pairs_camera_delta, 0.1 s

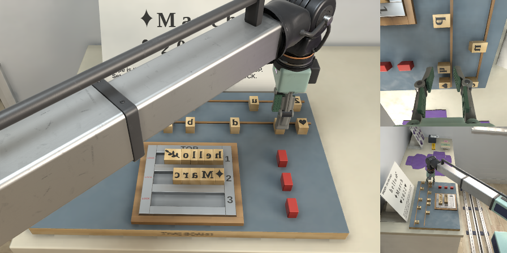R 184 -26 738, 1 70 72, 2 -72 70, 40. Camera 584, -1 -70 -72

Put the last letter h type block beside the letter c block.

position x=+0 y=+9 z=+9
